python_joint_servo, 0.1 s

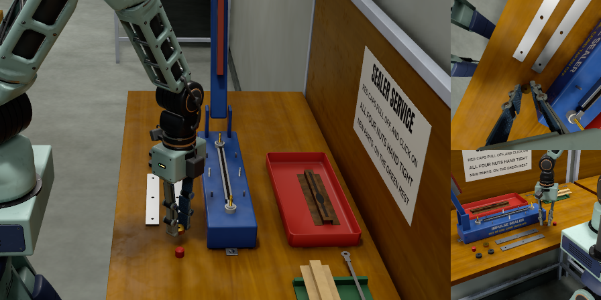R joints 28 28 42 136 -41 29 -89, 356 55 40, 0 0 -100, 68 73 0, 23. Torso joints 383. Base. Camera 324 -1057 806, 9 88 -47, 100 -9 4
arm.servo_j([0.493, 0.490, 0.739, 2.367, -0.713, 0.511, -1.561])
arm.gripper.move(0.023)
torso.move(0.383)
base.move(0.000, 0.000, 0.000)

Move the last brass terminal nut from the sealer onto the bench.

arm.servo_j([0.444, 0.504, 0.684, 2.375, -0.753, 0.471, -1.487])
arm.gripper.move(0.000)
